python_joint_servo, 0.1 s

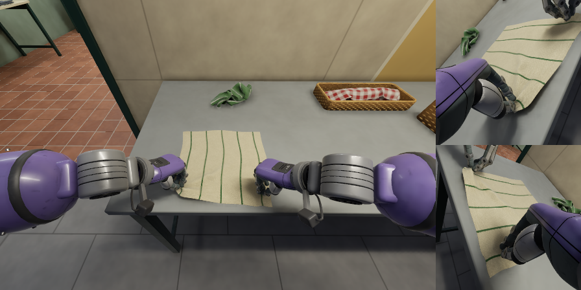R joints 90 67 -87 138 39 -51 42, 390 -123 31, 2 2 -100, 76 65 3, 0, tips 13 40 124, 22 50 126, 4 51 125, -13 52 122. L joints 85 62 -80 136 37 -58 47, 405 115 31, 2 -1 -100, -82 57 -2, 0, tips 16 -44 122, 22 -57 126, 4 -54 124, -12 -51 122. Torso joints 385. Base. Head 0 49. Camera 179 0 461, 66 0 -75, 0 -100 0
right.servo_j([1.563, 1.168, -1.512, 2.400, 0.685, -0.884, 0.726])
right.gripper.move(0.000)
right.move_thumb(0.013, 0.040, 0.124)
right.move_index(0.022, 0.050, 0.126)
right.move_middle(0.004, 0.051, 0.125)
right.move_ring(-0.013, 0.052, 0.122)
left.servo_j([1.484, 1.086, -1.405, 2.377, 0.637, -1.018, 0.827])
left.gripper.move(0.000)
left.move_thumb(0.016, -0.044, 0.122)
left.move_index(0.022, -0.057, 0.126)
left.move_middle(0.004, -0.054, 0.124)
left.move_ring(-0.012, -0.051, 0.122)
torso.move(0.385)
base.move(0.000, 0.000, 0.000)
head.move(0.001, 0.850)

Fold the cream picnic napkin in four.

right.servo_j([1.555, 1.159, -1.508, 2.400, 0.665, -0.899, 0.754])
right.gripper.move(0.056)
right.move_thumb(0.014, 0.007, 0.125)
right.move_index(0.024, 0.087, 0.127)
right.move_middle(0.004, 0.081, 0.126)
right.move_ring(-0.013, 0.083, 0.123)
left.move_thumb(0.017, -0.055, 0.118)
left.move_index(0.021, -0.046, 0.121)
left.move_middle(0.004, -0.052, 0.123)
